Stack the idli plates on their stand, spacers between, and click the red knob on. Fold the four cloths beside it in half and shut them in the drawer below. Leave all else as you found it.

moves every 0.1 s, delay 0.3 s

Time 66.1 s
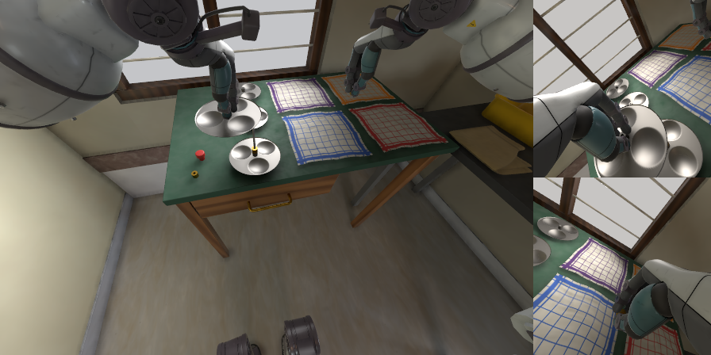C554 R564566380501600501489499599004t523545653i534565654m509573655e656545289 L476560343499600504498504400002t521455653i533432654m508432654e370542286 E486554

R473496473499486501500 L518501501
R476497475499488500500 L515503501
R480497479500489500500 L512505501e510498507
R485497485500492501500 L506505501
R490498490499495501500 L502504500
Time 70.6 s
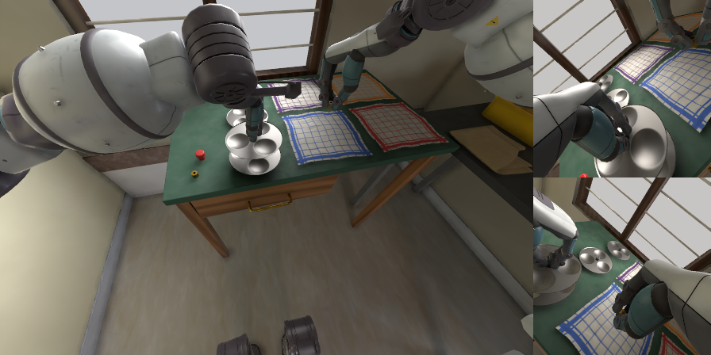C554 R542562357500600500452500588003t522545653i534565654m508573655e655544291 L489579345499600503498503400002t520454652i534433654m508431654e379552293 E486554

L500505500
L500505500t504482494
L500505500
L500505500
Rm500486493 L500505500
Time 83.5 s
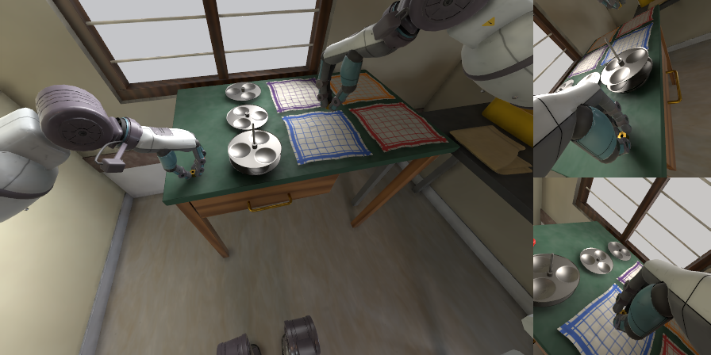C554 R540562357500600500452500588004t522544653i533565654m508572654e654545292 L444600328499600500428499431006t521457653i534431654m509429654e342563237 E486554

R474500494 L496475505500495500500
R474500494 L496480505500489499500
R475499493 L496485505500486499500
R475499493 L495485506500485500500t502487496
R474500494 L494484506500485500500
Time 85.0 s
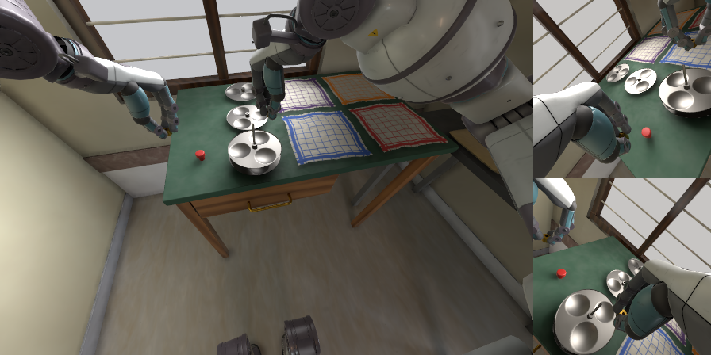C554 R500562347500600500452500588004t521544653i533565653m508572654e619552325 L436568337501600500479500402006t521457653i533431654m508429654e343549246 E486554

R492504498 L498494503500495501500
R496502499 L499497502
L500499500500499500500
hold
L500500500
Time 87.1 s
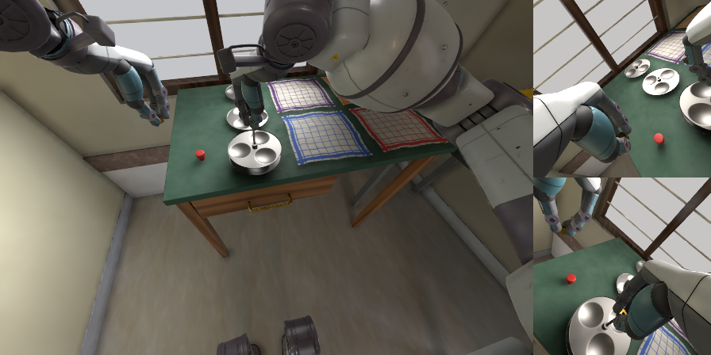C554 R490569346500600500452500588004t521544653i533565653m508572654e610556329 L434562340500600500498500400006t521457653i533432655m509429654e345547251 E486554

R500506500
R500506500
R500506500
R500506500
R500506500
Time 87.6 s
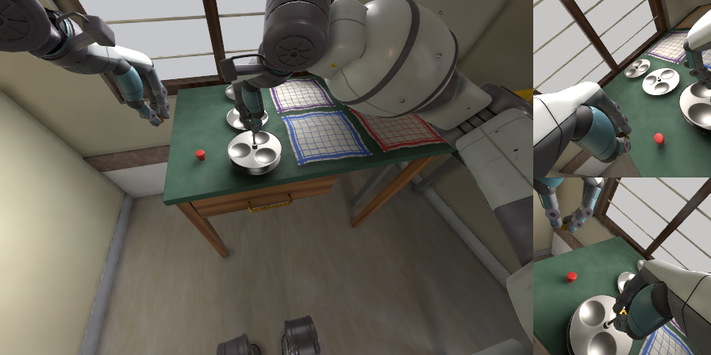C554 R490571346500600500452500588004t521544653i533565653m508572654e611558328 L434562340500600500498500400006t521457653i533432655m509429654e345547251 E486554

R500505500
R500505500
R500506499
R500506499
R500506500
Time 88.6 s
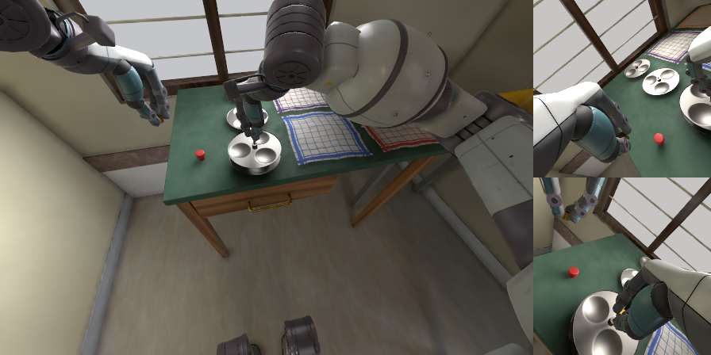C554 R490578346500600500452500588004t521544653i533565653m508572654e612561327 L434562340500600500498500400006t521457653i533432655m509429654e345547251 E486554

R500506500
R500505500
R500505500
R500505500
R500504500
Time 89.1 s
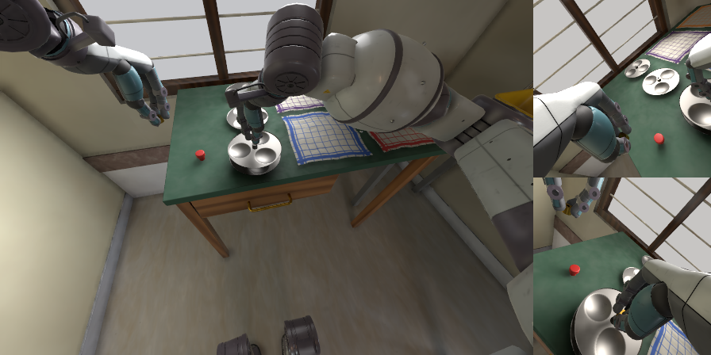C554 R490581346500600500452500588004t521544653i533565653m508572654e613562326 L434562340500600500498500400006t521457653i533432655m509429654e345547251 E486554

hold
hold
hold
hold
R500501500
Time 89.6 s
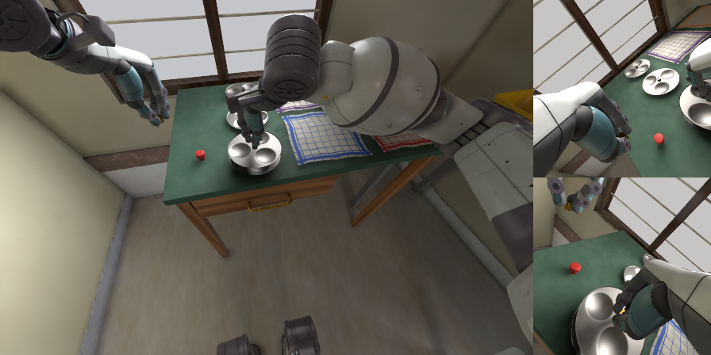C554 R490583346500600500452500588004t521544653i533565653m508572654e613563326 L434562340500600500498500400006t521457653i533432655m509429654e345547251 E486554

R500502500
R500502500
R500502500
R500502500
R500502500
R500502500
R500502500 Lt502482494i498511495
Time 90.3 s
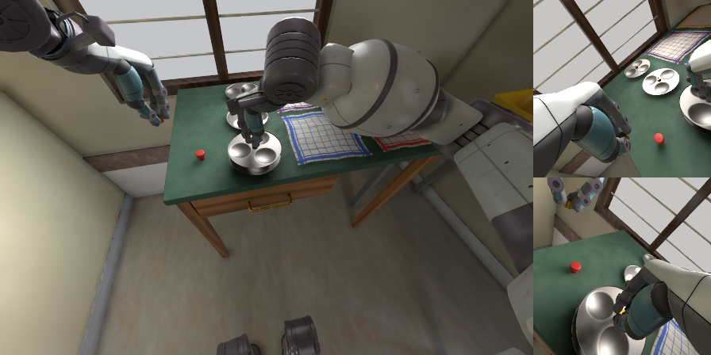C554 R490584346500600500452500588004t521544653i533565653m508572654e613564326 L434562340500600500498500400006t521457653i533432655m509429654e345547251 E486554

R500502500
R500503500
R500503500
R500500500
hold
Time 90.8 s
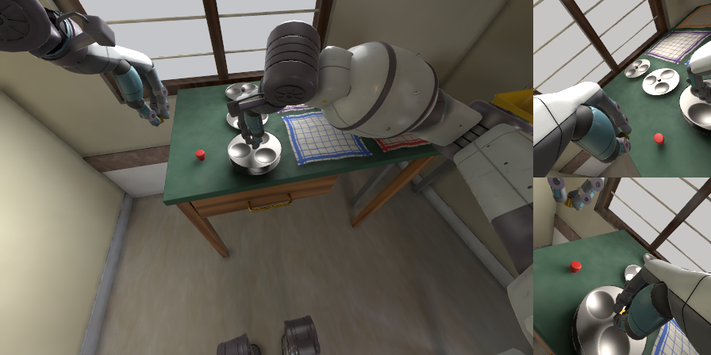C554 R490585346500600501452500588004t521544653i533565653m508572654e613564325 L434562340500600500498500400006t521457653i534432654m509429654e345547251 E486554

hold
hold
hold
hold
Rt499513496i499496499m500491496
Rt500504499i500499500m500497499
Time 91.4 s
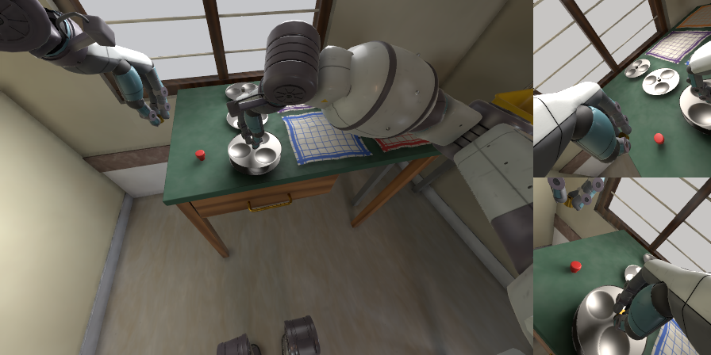C554 R490584346500600500452500588004t521544653i533565653m508572654e613564325 L434562340500600500498500400006t521457653i534432654m509429654e345547251 E486554

Rt500499500i500500499m500501500
Ri500500499
Ri500501500m500501500
Rt500499500
Rt500497499i500504500m500503499
Rt500493500i501512501m500507500
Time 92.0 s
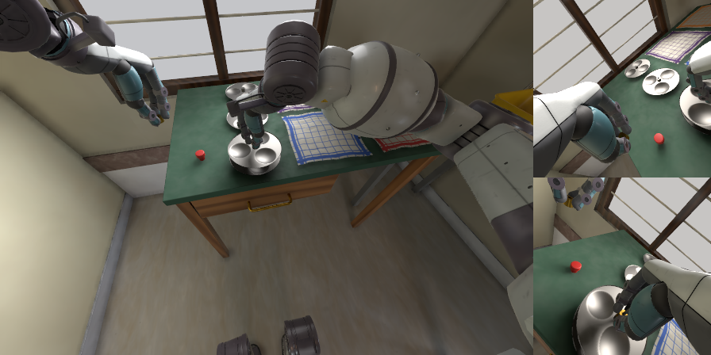C554 R490584346500600500452500588007t521542653i533566653m508574654e613564325 L434562340500600500498500400006t521457653i534432654m509429654e345547251 E486554

Rt500491500i500518500m501512500
Rt500494501i500513501m501507501
Ri500505500m501501500
Rm500498500
Ri500499500
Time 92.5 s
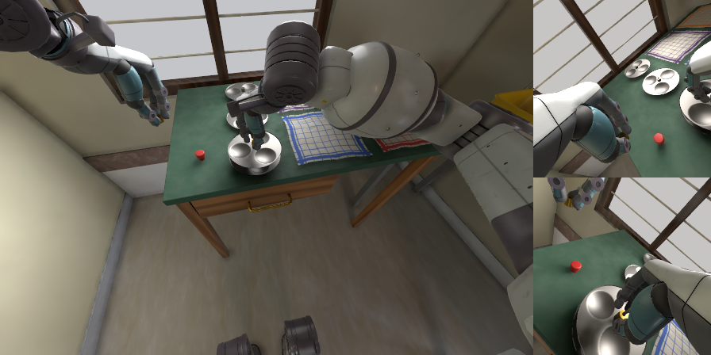C554 R490585346500600500452500588024t521536653i534578654m508582654e613564325 L434562340500600500498500400006t521457653i534432654m509429654e345547251 E486554

hold
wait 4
R500493500
R500486500
R500476500
R500468500
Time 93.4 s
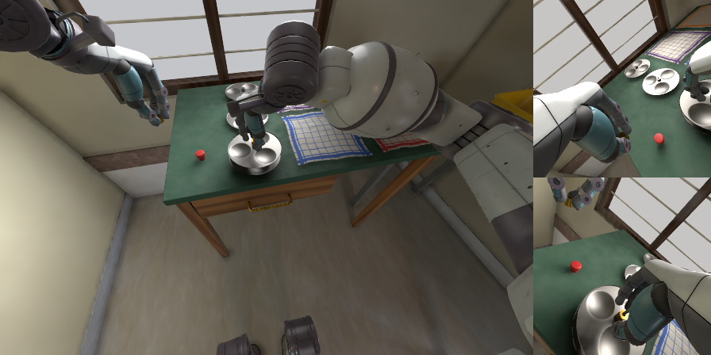C554 R490584346500600500452500588030t521533654i534583654m509583654e613564325 L434562340500600500498500400006t521457653i534432654m509429654e345547251 E486554

R500461500
R500461502
R498466513
R496476525499501500500
R495490534499502500500
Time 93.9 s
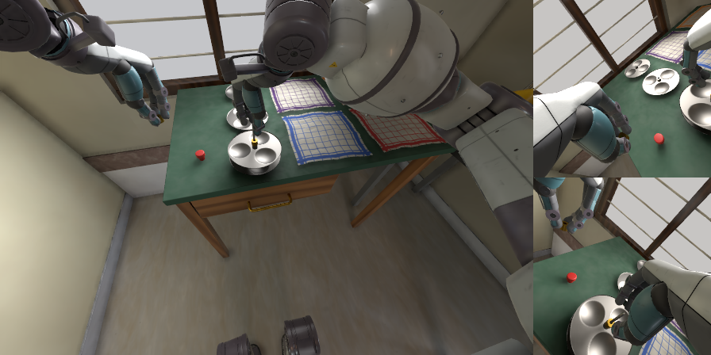C554 R490568346500600501452500588030t521533654i534583654m509583654e611557329 L434562340500600500498500400006t521457653i534432654m509429654e345547251 E486554

R494501539500503500500
R494507542
R494507542501502500500
R494508541501503501500
R493508541501503501500
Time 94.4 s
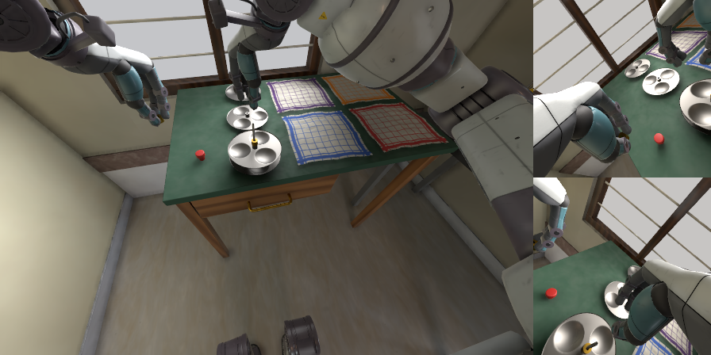C554 R488561361500600499455501589030t521533654i534583654m509583654e606552332 L434562340500600500498500400006t521457653i534432654m509429654e345547251 E486554

R493510541501503500500
R494513539
R494523532501501500500
R495532526501501501500
R496538520
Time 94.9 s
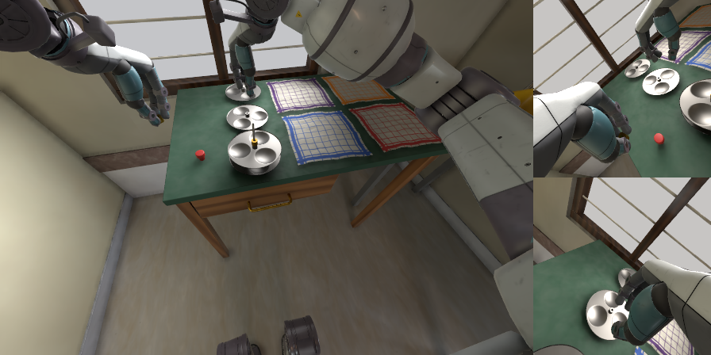C554 R485565383500600499459501591030t521533654i534583654m509583654e600553334 L434562340500600500498500400006t521457653i534432654m509429654e345547251 E486554

R496539516
R496536512
R497530510 Lt503482494
R498521507
R499515505
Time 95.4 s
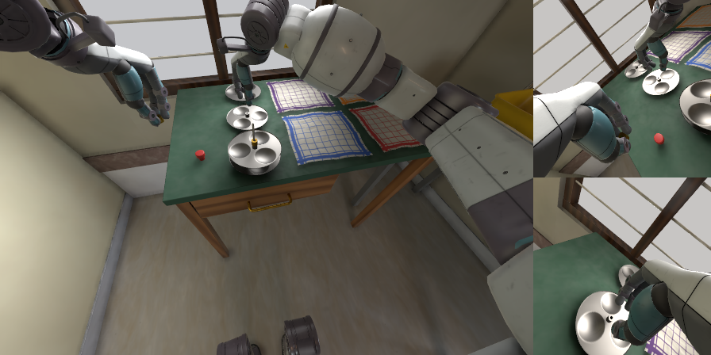C554 R482583396500600499460501591030t521533654i534583654m509583654e597560334 L434562340500600500498500400006t521457653i534432654m509429654e345547251 E486554

R500507503
R500502501
hold
hold
R500501500t501502499
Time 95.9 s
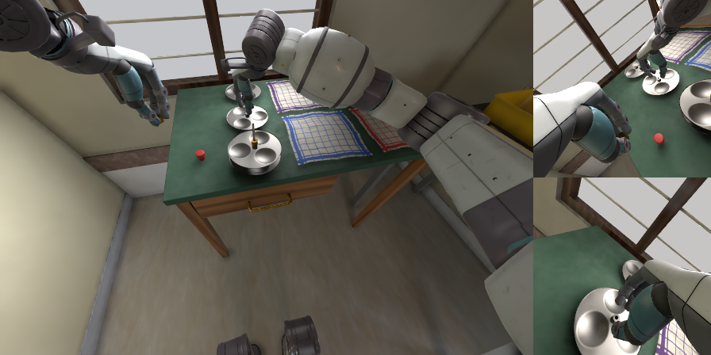C554 R481591399500600500460500591030t521533654i534583654m509583654e596564333 L434562340500600500498500400006t521457653i534432654m509429654e345547251 E486554

R500502500t500501500i500499500m500499500
R500503500
R501504499
R501505499
R500506500
R500506500
R500506499
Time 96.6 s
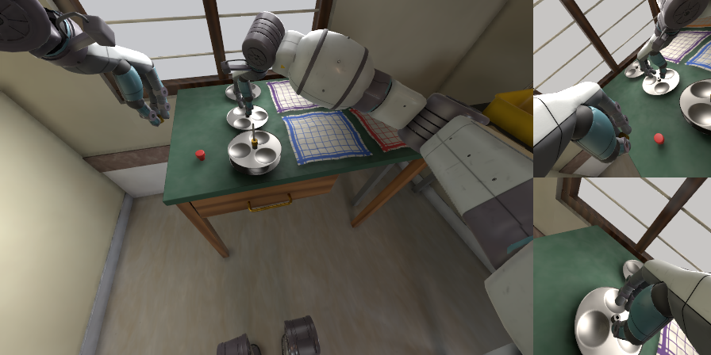C554 R481592399500600500460500591028t521534654i534582654m509582654e597565333 L434562340500600500498500400006t521457653i534432654m509429654e345547251 E486554

R500506499
R500505500
R500503500
R500502500
R500502500
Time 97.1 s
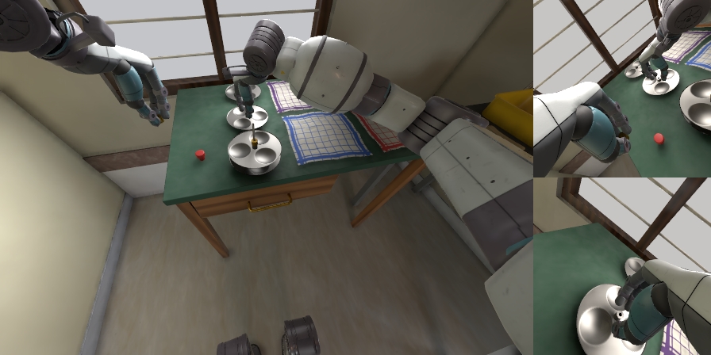C554 R482596398500600500460500591028t521534654i534582654m509582654e597566332 L434562340500600500498500400006t521457653i534432654m509429654e345547251 E486554

R500502500
R500502500
R500502500
R500502500
hold
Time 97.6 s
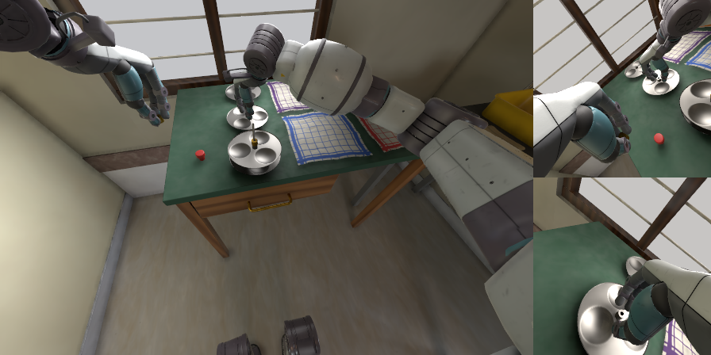C554 R482597398500600500460500591028t521534654i534582654m509582654e597567332 L434562340500600500498500400006t521457653i534432654m509429654e345547251 E486554

R500501500
R500501500
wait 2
Rt500504500i500498500m500497500
Rt500506500i500496500m500495500
R500500500i500496500m500495500
Rt500506499i500496500m500495500
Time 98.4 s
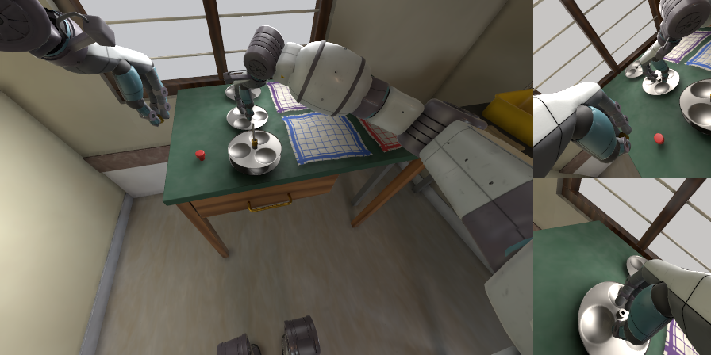C554 R482598398500600500460500591028t521534654i534582654m509582654e597567332 L434562340500600500498500400006t521457653i534432654m509429654e345547251 E486554

Rt500506500i500496500m500495500
Ri500496500m500495500
Rt500504500i500496500m500501500
Rt500505499i500496500
Rt500501499i500496500
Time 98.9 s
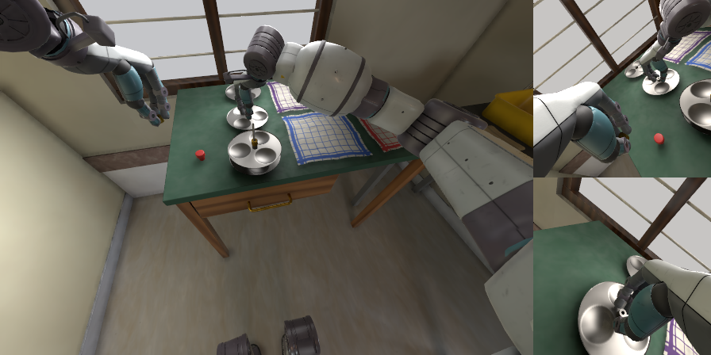C554 R482598398500600500460500591014t521542653i534576654m509575655e597567332 L434562340500600500498500400006t521457653i534432654m509429654e345547251 E486554

Ri500495500
Ri499500500m500499500
Rt501507499i499498499m500496499
Rt501510498i499497499m500495498
Rt501510497i500496498
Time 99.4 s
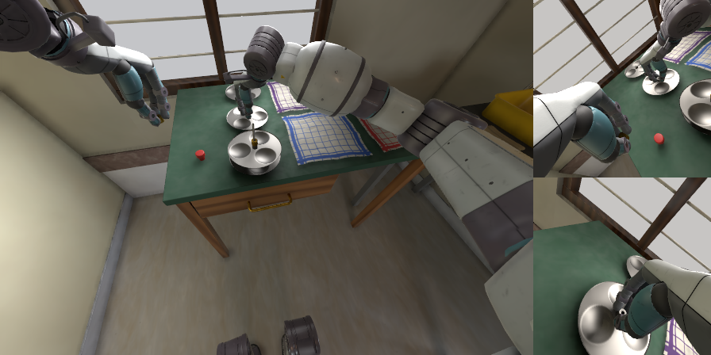C554 R482598398500600500460500591008t521545653i534570655m509576655e597567332 L434562340500600500498500400006t521457653i534432654m509429654e345547251 E486554

Rt501511496i499495498m500494497
Rt501513496i499495498m499493497
Rt501512496
Ri499495498
hold
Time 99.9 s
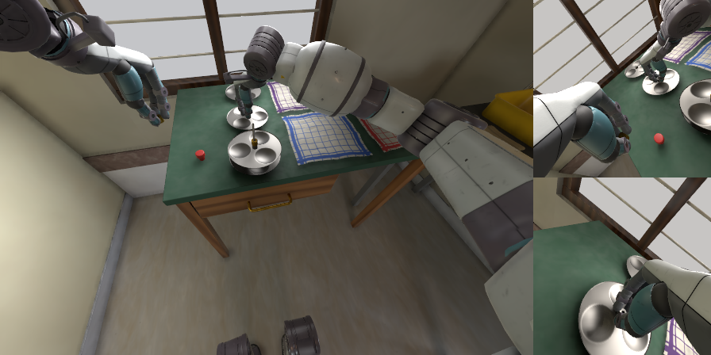C554 R482598398500600500460500591004t522547653i534569654m509575654e597567332 L434562340500600500498500400006t521457653i534432654m509429654e345547251 E486554

hold
hold
Lt504482494
hold
hold
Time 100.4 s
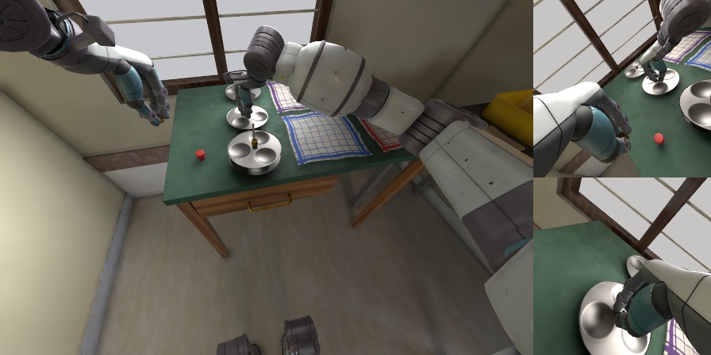C554 R482598398500600500460500591003t522548652i533568653m508575654e597567332 L434562340500600500498500400006t521457653i534432654m509429654e345547251 E486554

R500495500
R500489499t499511496i499496499m500492497
R500480499
R501473498
R501469498t499513495i499495498m500491496
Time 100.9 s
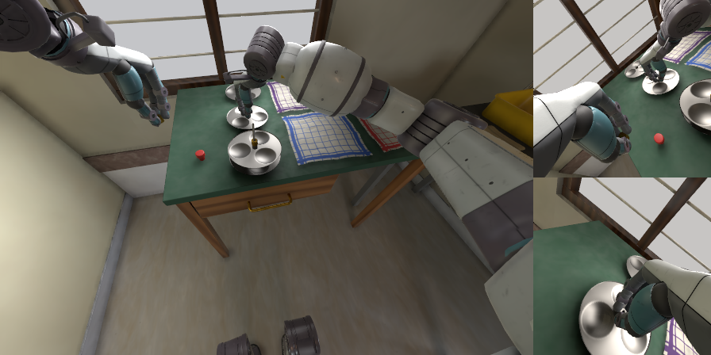C554 R482597398500600500460500591003t522549652i533568653m508575654e597567332 L434562340500600500498500400006t522457653i534432654m509429654e345547251 E486554

R501468498t500515495i499494498m500490496e495488505
R500467498t500517494i499493497m500489495
R500467498
R501466497i498494498m500488495
R501467495
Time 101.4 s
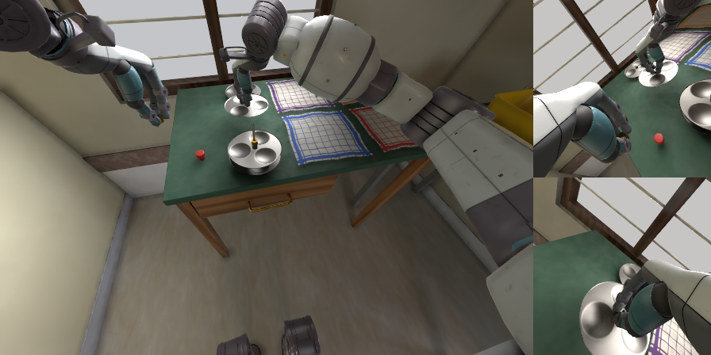C554 R482584397500600500460500591002t522549652i533568654m508575654e597561334 L434562340500600500498500400006t522457653i534432654m509429654e345547251 E486554

R502468491
R502472485
R504479478500499500500
R505486472500498499500
R506492469500498499500
